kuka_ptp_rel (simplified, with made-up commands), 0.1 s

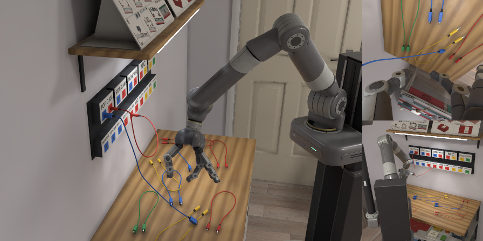R joints -17 35 -34 111 -103 -46 -35, 651 -29 992, 33 23 -91, -92 28 -27, 50, tips 0 -44 176, 30 125 157, 0 29 178, -30 125 157. Torso joints 826. Base. Camera 1164 1232 1852, -34 -84 -42, -93 37 1

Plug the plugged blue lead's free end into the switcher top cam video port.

PTP_REL {A1 -0.72, A2 2.57, A3 -0.08, A4 -2.68, A5 -4.06, A6 -2.72, A7 -1.91}
GRIP(37.2)
SET_thumb({thumb_x 0.0, thumb_y 4.1, thumb_z 0.0})
